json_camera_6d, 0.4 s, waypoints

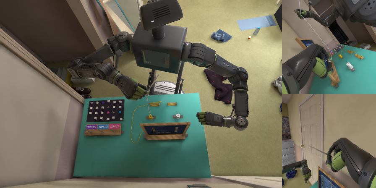R 37 -10 708, 89 30 35, 20 44 -87, 0, tips 16 38 106, 19 52 108, 7 45 63, -10 43 56, -22 42 51. L 359 145 1018, -51 20 84, 83 39 41, 5, tips 18 -32 106, 18 -62 108, 6 -43 74, -10 -40 66, -21 -39 60. Base. Camera 1206, -14 -40 -91
{"right": {"position": [0.037, -0.010, 0.708], "rotation": [0.421, -0.843, -0.334, 0.195, 0.443, -0.875], "gripper": 0.000, "thumb": [0.016, 0.038, 0.106], "index": [0.019, 0.052, 0.108], "middle": [0.007, 0.045, 0.063], "ring": [-0.010, 0.043, 0.056], "little": [-0.022, 0.042, 0.051]}, "left": {"position": [0.359, 0.145, 1.018], "rotation": [0.249, -0.898, 0.363, 0.826, 0.393, 0.405], "gripper": 0.005, "thumb": [0.018, -0.032, 0.106], "index": [0.018, -0.062, 0.108], "middle": [0.006, -0.043, 0.074], "ring": [-0.010, -0.040, 0.066], "little": [-0.021, -0.039, 0.060]}, "base": [0.000, 0.000, 0.000]}

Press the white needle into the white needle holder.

{"right": {"position": [0.082, 0.033, 0.776], "rotation": [0.536, -0.838, 0.101, 0.439, 0.175, -0.881], "gripper": 0.000, "thumb": [0.017, 0.047, 0.101], "index": [0.021, 0.043, 0.102], "middle": [0.007, 0.045, 0.063], "ring": [-0.010, 0.043, 0.056], "little": [-0.021, 0.041, 0.051]}, "left": {"position": [0.359, 0.145, 1.018], "rotation": [0.249, -0.898, 0.363, 0.826, 0.393, 0.405], "gripper": 0.006, "thumb": [0.018, -0.033, 0.106], "index": [0.018, -0.062, 0.108], "middle": [0.006, -0.044, 0.074], "ring": [-0.010, -0.040, 0.066], "little": [-0.021, -0.039, 0.060]}, "base": [0.000, 0.000, 0.000]}
